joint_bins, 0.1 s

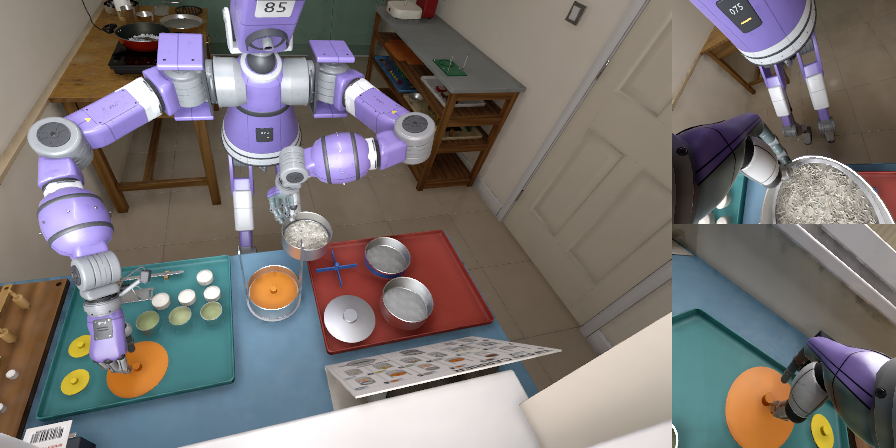R joints 104 58 -103 78 63 -32 39, 607 -355 66, 0 0 -100, 100 1 0, 17, tips 15 24 124, 15 69 125, 7 43 74, -10 40 66. L joints 118 31 -105 128 97 -68 -59, 303 45 151, 28 15 -95, 84 44 32, 0, tips 15 -40 124, 18 -55 125, 2 -52 124, -13 -50 122. Torso joints 417. Base. Camera 990 -51 879, -65 22 -73, 22 97 10

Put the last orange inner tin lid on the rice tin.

127 127 128 127 128 128 128 46 128 128 128 128 128 128 128 128 128 128 128 128 124 114 130 115 127 128 131 0 128 128 128 128 128 128 128 128 128 128 128 128 129 128 128 128
